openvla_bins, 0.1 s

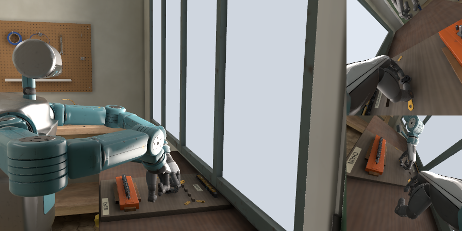R -43 239 880, -1 99 14, 37 -12 92, 12, tips 18 28 106, 17 66 108, 6 43 74. L -13 278 1116, 1 99 11, -65 -7 76, 13, tips 17 -27 106, 17 -66 108, 6 -44 74. Base. Camera 445, 1 -99 -13

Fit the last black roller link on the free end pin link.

128 128 128 128 128 128 31 128 128 128 128 128 128 128 128 128 128 128 128 128 128 128 24 129 127 128 128 129 128 128 128 128 128 128 128
